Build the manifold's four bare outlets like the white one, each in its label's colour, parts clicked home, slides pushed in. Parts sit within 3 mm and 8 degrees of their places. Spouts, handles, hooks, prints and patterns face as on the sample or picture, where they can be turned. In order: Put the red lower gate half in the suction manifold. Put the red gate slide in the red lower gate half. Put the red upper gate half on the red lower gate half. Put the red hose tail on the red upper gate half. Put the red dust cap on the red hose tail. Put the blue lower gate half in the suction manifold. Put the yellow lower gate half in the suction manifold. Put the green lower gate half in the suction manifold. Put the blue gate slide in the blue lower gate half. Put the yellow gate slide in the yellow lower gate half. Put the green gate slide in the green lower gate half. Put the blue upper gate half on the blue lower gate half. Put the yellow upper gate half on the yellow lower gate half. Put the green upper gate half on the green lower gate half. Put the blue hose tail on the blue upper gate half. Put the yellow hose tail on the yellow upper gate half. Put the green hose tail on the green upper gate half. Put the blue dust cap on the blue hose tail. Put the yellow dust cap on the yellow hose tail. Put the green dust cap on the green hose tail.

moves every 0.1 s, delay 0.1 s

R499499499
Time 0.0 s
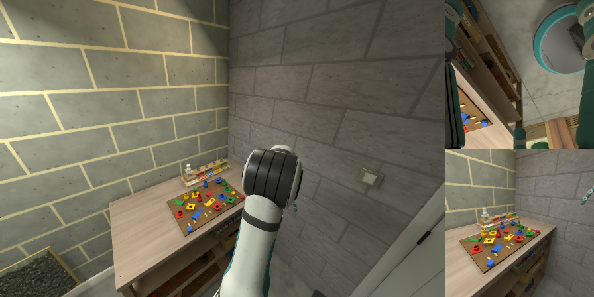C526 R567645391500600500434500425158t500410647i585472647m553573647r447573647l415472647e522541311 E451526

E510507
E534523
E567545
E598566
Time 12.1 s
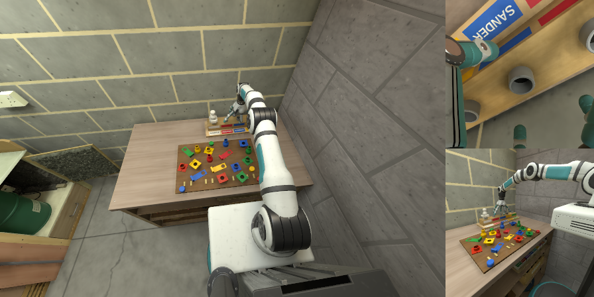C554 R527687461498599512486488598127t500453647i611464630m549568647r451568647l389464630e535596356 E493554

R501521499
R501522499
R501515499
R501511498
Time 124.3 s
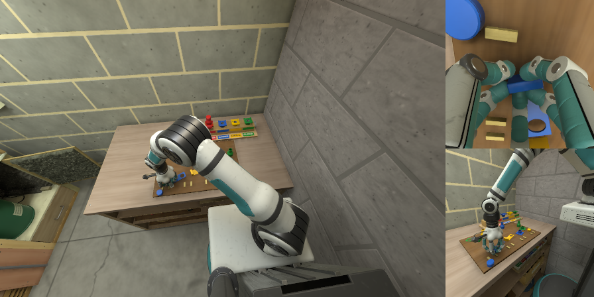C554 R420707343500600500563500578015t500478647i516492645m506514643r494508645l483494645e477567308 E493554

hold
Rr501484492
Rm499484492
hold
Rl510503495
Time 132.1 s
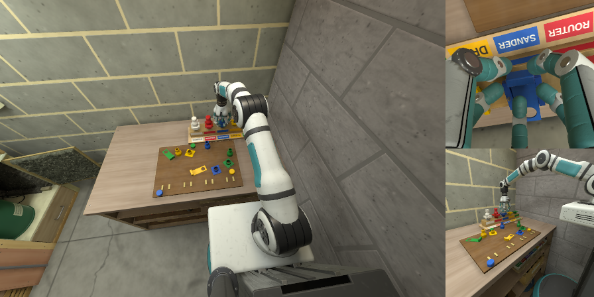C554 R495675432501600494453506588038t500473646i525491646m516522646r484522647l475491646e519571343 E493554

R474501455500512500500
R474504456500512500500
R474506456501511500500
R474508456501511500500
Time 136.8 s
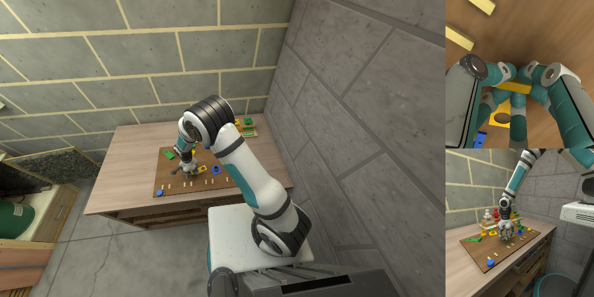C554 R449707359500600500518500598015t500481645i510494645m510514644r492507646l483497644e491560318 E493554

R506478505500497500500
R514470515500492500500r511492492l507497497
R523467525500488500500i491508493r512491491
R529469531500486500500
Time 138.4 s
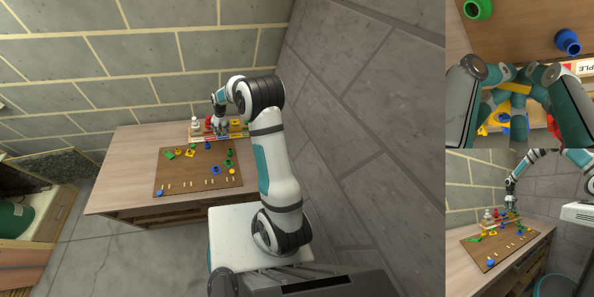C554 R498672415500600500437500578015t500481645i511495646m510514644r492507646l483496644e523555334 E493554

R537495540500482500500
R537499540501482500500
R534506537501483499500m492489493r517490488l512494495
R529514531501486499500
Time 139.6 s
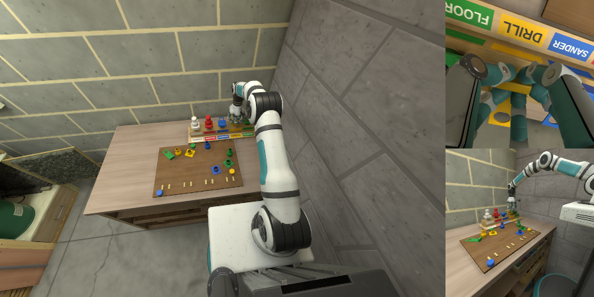C554 R521679442500600500411500547016t500481645i511495646m510514644r493508646l483496645e531575348 E493554

R499504499501503500500
R499506499502504500500
R500507499
R500507498
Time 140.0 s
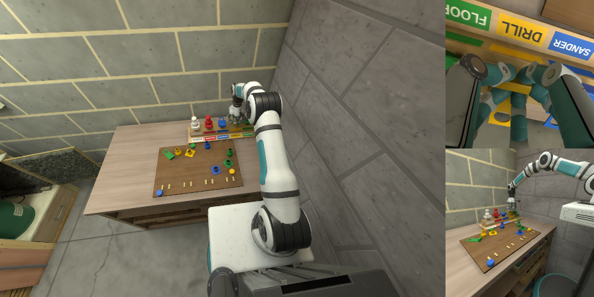C554 R520681442500600502413500550016t500481645i511495646m510514644r493508646l483496645e531576348 E493554

R501506499
R501503499
R501501499
R501499499
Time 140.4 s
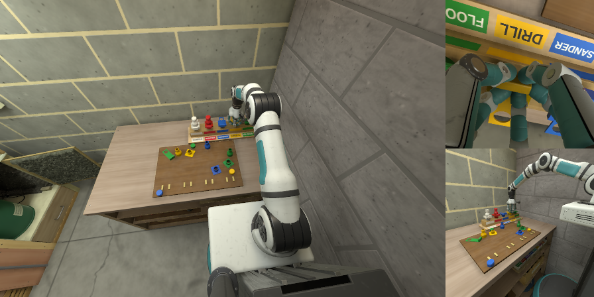C554 R520684441500600502414500550016t500481645i511495646m510514644r493508646l483496645e531577349 E493554

hold
hold
Rt500504498i495505497m497496498r507496496l503497499
Rt500499500i499500500m499500500r500499500l501500500
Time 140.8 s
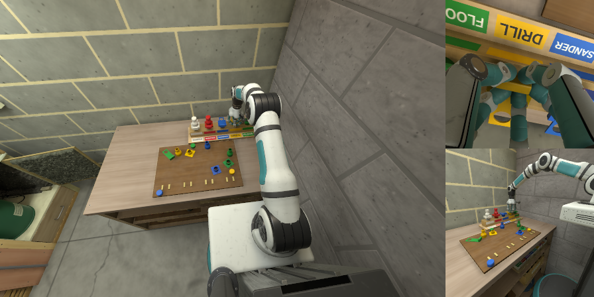C554 R520684442500600502413500550016t500481645i511495646m510515644r492508647l483496645e531577349 E493554

Ri501500500m500501500r500501500l499500500
Rm501501500r500501500l499499500
Rt500499500i501501500
Ri502501500m501501500r500501500l499498500
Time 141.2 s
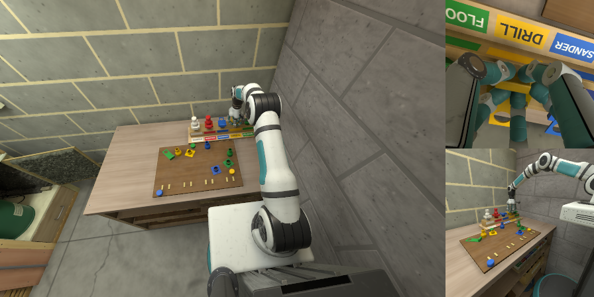C554 R520684442500600502414500550019t500479645i513494646m511516645r491509647l481497645e531577349 E493554

Rt500495500i506499500m503504500r498505499l495497500
Rt500492501i512498500m504505501r495510499l492495501
Rt500492500i512497500m504505501r494511499l492495501
Rt500497501r494509501l496497502
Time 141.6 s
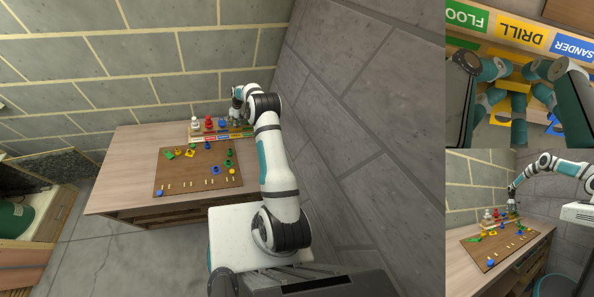C554 R520684442500600502413500550033t500472646i522492646m514520645r487516646l474492646e531577349 E493554

Ri504499501m502502501l500499501
Rt500502501
Rt500502500r500501500
Rr500501500
hold
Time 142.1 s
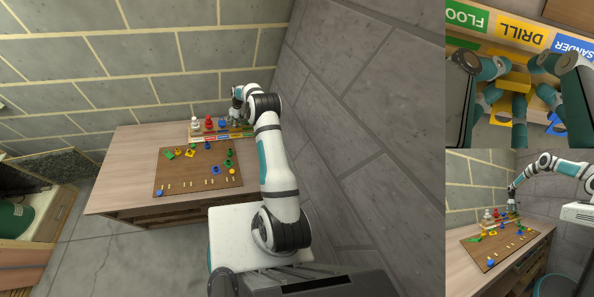C554 R520684442500600502413500550038t500473647i526491647m516522646r484522647l474491647e531577349 E493554

R501495499
R501487499
R494480495500499500500
R482476489499496500500
R469478483499494500500
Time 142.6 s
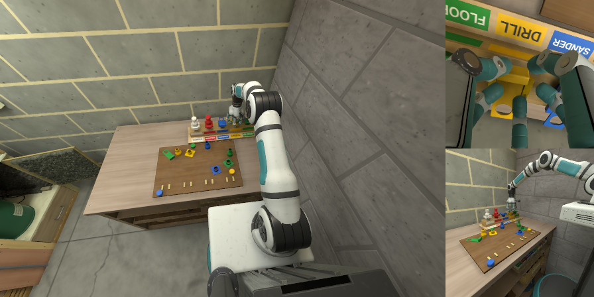C554 R518678440500600502413500549038t500473646i526491647m516522646r484522647l474491647e529572346 E493554

R460487478500493500500
R455494475500491500500
R453498474500491500500
R453500475500491500500
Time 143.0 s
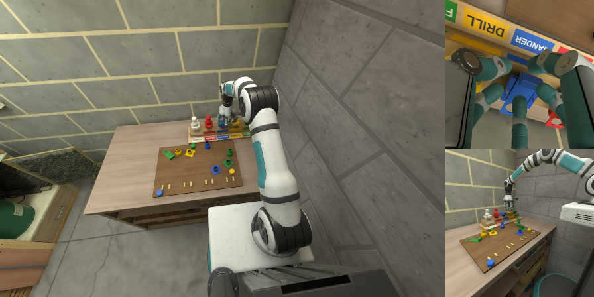C554 R500673431501600502407500538038t500473646i526491647m516522646r484522647l474491647e521565340 E493554

R454502474499491500500
R454503474499491501500
R454505475500491501500
R454505475500491500500
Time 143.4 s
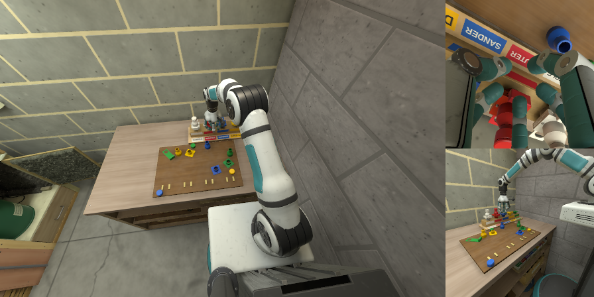C554 R478675420500600501403500525038t500473646i526491647m516522646r484522647l474491647e511563336 E493554

R454506475499492500500
R454507475499492501500
R455508475500491501500
R455508475500491501500
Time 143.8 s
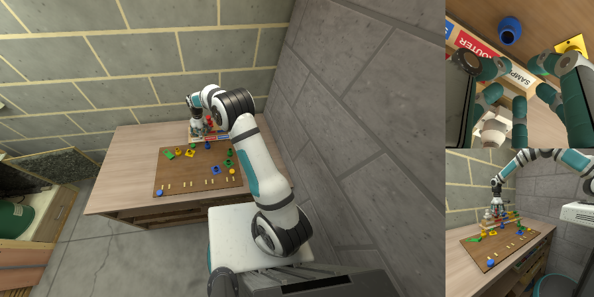C554 R458678409501600500401500512038t500473646i526491647m516522646r484522647l474491647e502565332 E493554

R454509475500491500500
R455511475500491500500
R455512475500491501500
R456513475500492501500
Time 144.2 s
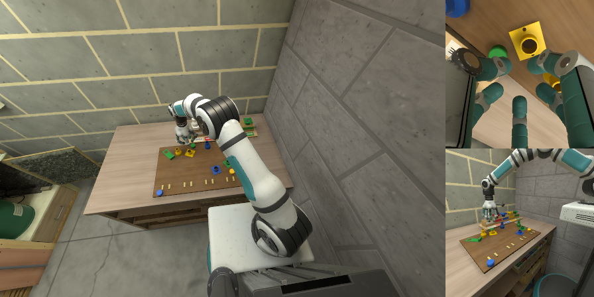C554 R437683399501600500400501498038t500473646i526491647m516522646r484522647l474491647e491571329 E493554

R456515476500492501500
R460517478500492501500
R466519480499493500500
R476517485499495500500
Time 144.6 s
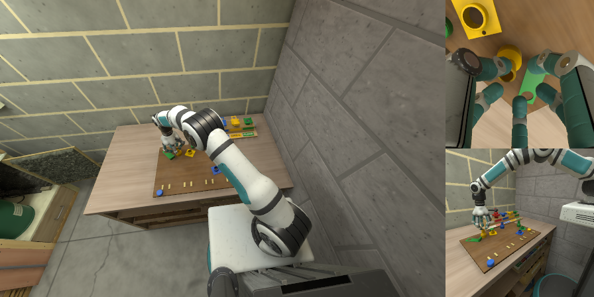C554 R418691389500600500401500486038t500473646i526491647m516522646r484522647l474491647e481581326 E493554

R487515492500497501500
R495509497
hold
hold
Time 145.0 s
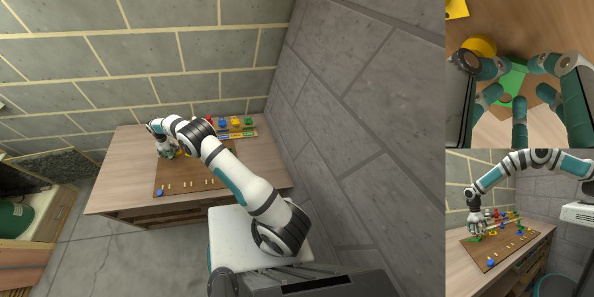C554 R412697386500600500402500482038t500473646i526491647m516522646r484522647l474491647e479585326 E493554

hold
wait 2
R501510499
R501521500
R501524500
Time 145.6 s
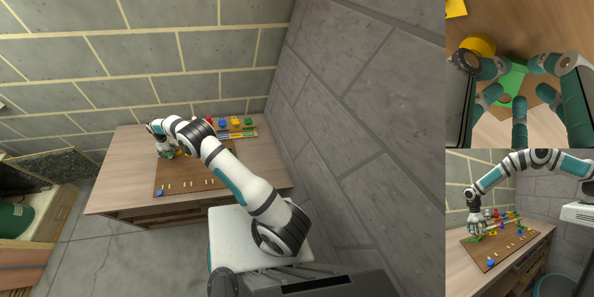C554 R412700386500600500402500482038t500473646i526491647m516522646r484522647l474491647e478588326 E493554

R501519499
R502511499
hold
hold
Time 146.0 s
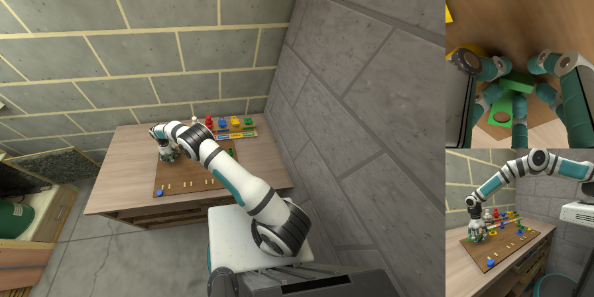C554 R412707386500600500402500482038t500473646i526491647m516522646r484522647l474491647e477592327 E493554

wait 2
Rt500501500i498501500m500499500r501498500l501501500
Rt500505500i495502500m498497500r503496500l505502500
Ri495502500r503496500
Rt500505500i494502499m497497500r504495499l505502500
Rt500505500i494502499m497497500r504495499l505502500
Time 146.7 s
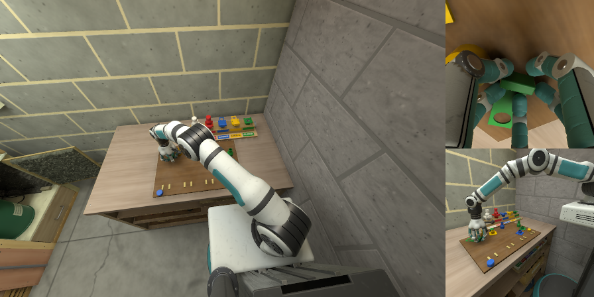C554 R412707386500600500402500482031t500477647i522493647m514519646r486518647l478493647e477592327 E493554

Rt500505500i495502500m499499500r503496500l505501500
Rt500499500i496502500m501500500r503496500l500499499
Ri496502500r503496500l500499499
Ri495502500r503496500
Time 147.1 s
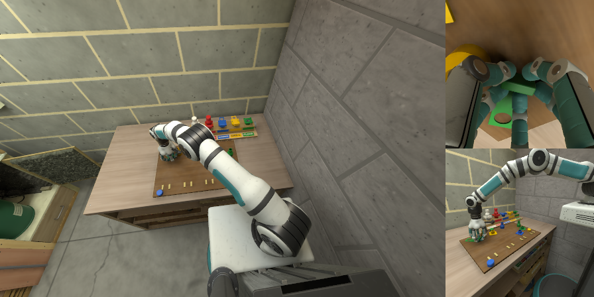C554 R412707386500600500402500482026t500479647i516495647m514519647r490514647l479494647e477592327 E493554

Ri495501500r503496500
Ri495501500r503496500
Rt500502499i498500499m499499499r501498499l502500499
Rt500507497i492503495m494493496r505493495l509502496
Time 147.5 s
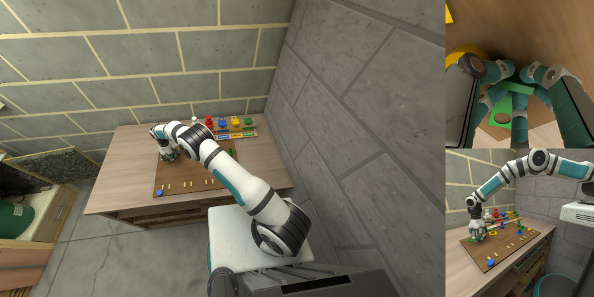C554 R412707386500600500402500482024t500477647i513496648m514519647r492510648l479493647e477592327 E493554

R501499499t500511495i485505490m491488493r509488490l515505492
R501497499t500513494i482506488m489486491r512485488l518505490
R501491499t500511494i483507488m491488492
R501483499i485509489m492490493r513488489l514500493
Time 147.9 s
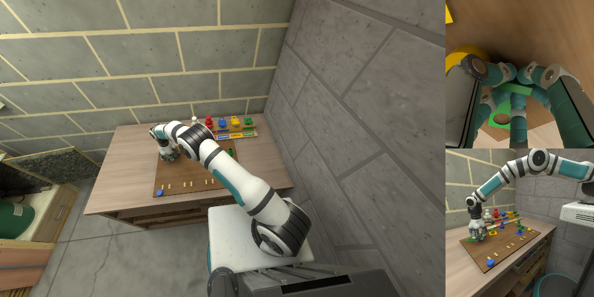C554 R412707386500600500402500482016t500482645i510494646m511515644r492508646l483497644e478591327 E493554

R503470500t500507496i488509491m494492495r511491491l511498495
R506459501500501500500t500505497i490508493m495494496r510493493l509497496
R511452504500502500500l509496496
R518451506500503500500i490509493r511492493
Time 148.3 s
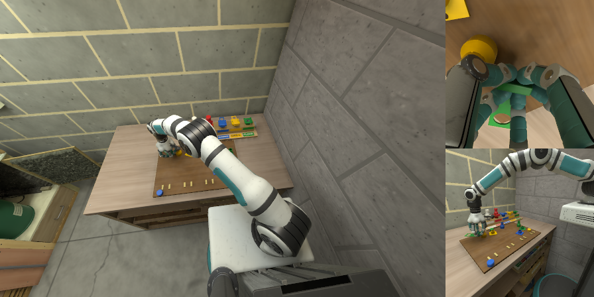C554 R414693387500600500401500483017t500481645i510494646m511515644r492508646l483497645e481580325 E493554

R525454510500504500500t500507497i489509492m494493496r512492492l510496496
R531459512500505500500i489510492
R536465515500506500500m494492495r513491491l511496495
R540470517500506500500
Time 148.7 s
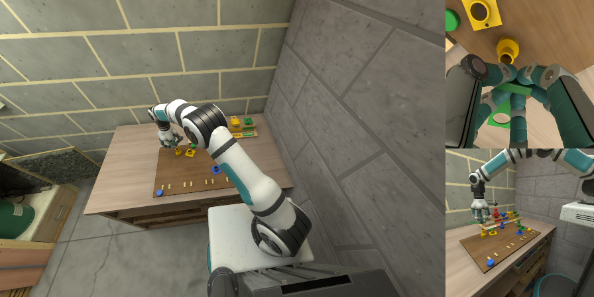C554 R425674392499600500401499490017t500482645i510495646m511515645r492508646l483497645e490566324 E493554

R543475518500506499500
R545479519500506499500
R547483519500506500500t500507496i489511491r513492491l511495495
R548486520500506500500
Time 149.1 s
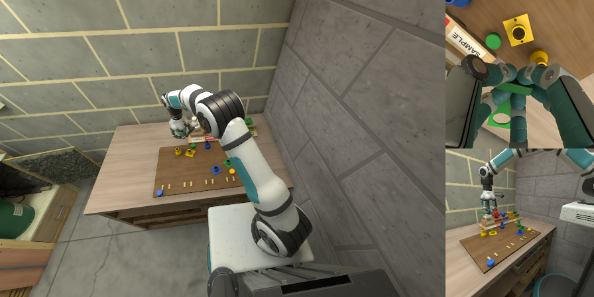C554 R444664400500600500400500499017t500481645i510495646m511515645r492508646l483497645e501558325 E493554

R548489520500507500500m493492494l511494495
R548492520500507499500
R548494520500506499500
R549497520500506500500i489512492r514492492l511493496
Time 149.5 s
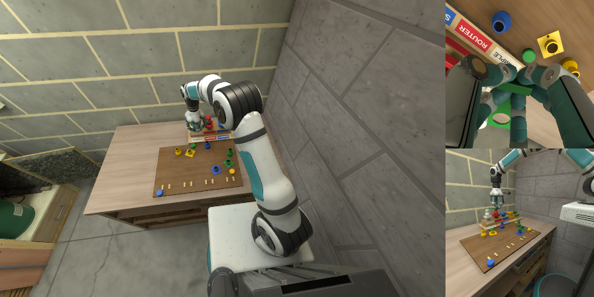C554 R465660409500600500400500509016t500481645i510495646m511515644r492508646l483496644e510555328 E493554

R549499521500507500500
R549500521500507500500
R548502520500507500500
R548503520500507499500
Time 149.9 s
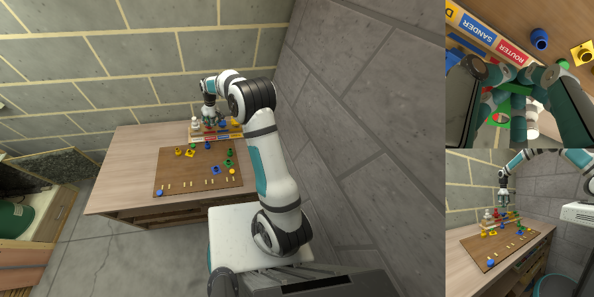C554 R486660419499600500402499519017t500481645i510495646m511515644r492508646l483496645e519555332 E493554

R548505520501506499500i489512491r515493491l511492496
R548506520501506500500
R548507520500507500500
R548509520500507500500
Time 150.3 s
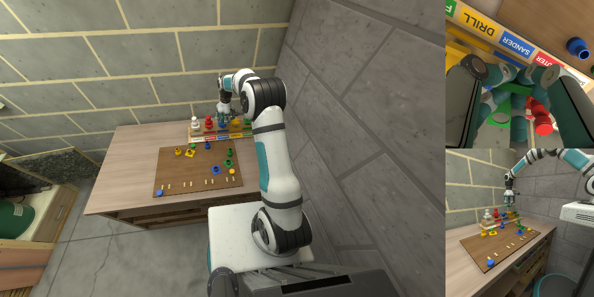C554 R507663428500600500404500529017t500481645i510495646m511515644r492508646l483496645e527559338 E493554

R548511519500506500500
R547512519501506499500
R546514519501507499500
R545517519500507500500
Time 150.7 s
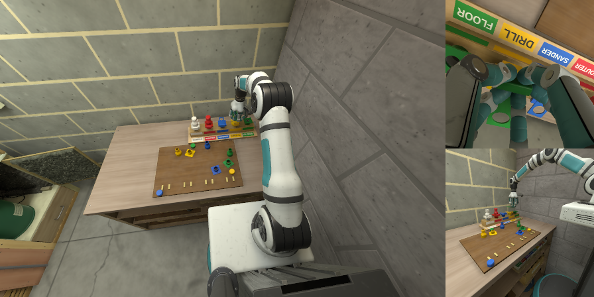C554 R528668437500600500408500539017t500481645i510495646m511515644r492508646l483496645e536567344 E493554

R540519516500505500500
R532519512501504500500
R519515507501503500500t499508495i487514489m492490493r517492489l513492494
R509511503t499508495
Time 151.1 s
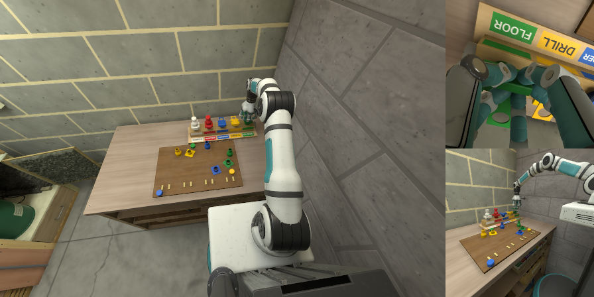C554 R543677444499600500411500546016t500481645i510495646m511515644r492508646l483496645e542577349 E493554

R504506501i489513490
Rt499508496i489513491r517493490l513492495
hold
hold
